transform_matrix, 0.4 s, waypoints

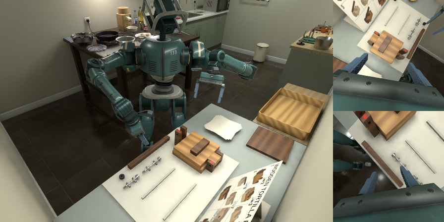R 557 -103 165, -10 34 -93, 96 27 -1, 64. L 426 213 302, 46 -21 -86, -43 -90 0, 110. Base. Camera 1244 -28 824, -81 4 -59, 4 100 1
right matrix: -0.250 0.963 -0.104 0.557 0.901 0.271 0.340 -0.103 0.355 -0.009 -0.935 0.165; gripper: 0.064
left matrix: 0.779 -0.431 0.455 0.426 -0.374 -0.903 -0.213 0.213 0.503 -0.004 -0.864 0.302; gripper: 0.110
base: 0.000 0.000 0.000

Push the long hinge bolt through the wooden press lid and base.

right matrix: -0.375 0.917 -0.137 0.556 0.904 0.394 0.165 -0.084 0.205 -0.061 -0.977 0.145; gripper: 0.048
left matrix: 0.779 -0.430 0.455 0.426 -0.374 -0.903 -0.213 0.213 0.503 -0.004 -0.864 0.302
